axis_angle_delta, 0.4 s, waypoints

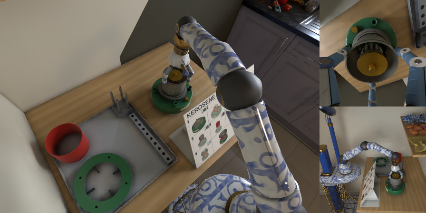R 642 -169 1025, 4 2 -100, 83 55 5, 111, tips 0 -65 147, 54 31 147, -55 30 147. Base. Camera 264 264 1636, 39 -37 -84, -62 -78 5

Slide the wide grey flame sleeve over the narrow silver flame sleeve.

position: 0.0 0.0 -0.6; rotation: 0.45 0.22 -0.86 0.7; gripper: 9.6; thumb: -0.1 1.4 0.1; index: -2.0 -1.2 0.0; middle: 2.0 -1.1 0.0
base: 0.0 0.0 0.0
